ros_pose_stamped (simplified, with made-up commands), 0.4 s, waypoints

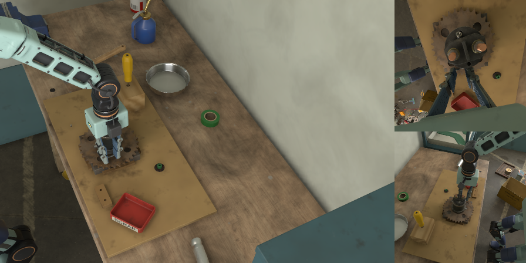R 449 -3 76, 0 0 -100, 99 12 0, 25. Camera 225 -786 1125, 35 55 -76, 89 -46 8
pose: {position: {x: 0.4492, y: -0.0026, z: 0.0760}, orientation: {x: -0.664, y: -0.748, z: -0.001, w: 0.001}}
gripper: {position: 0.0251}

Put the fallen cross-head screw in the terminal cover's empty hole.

pose: {position: {x: 0.4508, y: -0.0222, z: 0.0865}, orientation: {x: -0.664, y: -0.748, z: 0.000, w: 0.002}}
gripper: {position: 0.0197}
